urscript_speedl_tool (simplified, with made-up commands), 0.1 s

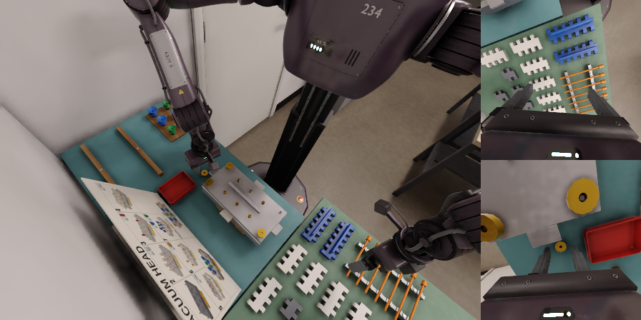R -69 696 418, 0 100 0, -82 0 -57, 40. L 385 558 99, 0 100 0, 92 0 39, 110. Base. Camera 740, 8 83 55, 100 -9 0

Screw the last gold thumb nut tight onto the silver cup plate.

right: speedl(in_tool([-0.006, -0.008, 0.050, 0.00, 0.00, 0.00]), a=5)
right: rq_move(161)
left: speedl(in_tool([0.000, 0.000, 0.000, 0.00, 0.00, 0.00]), a=5)
left: rq_move(0)
set_base([0.000, 0.000, 0.00])
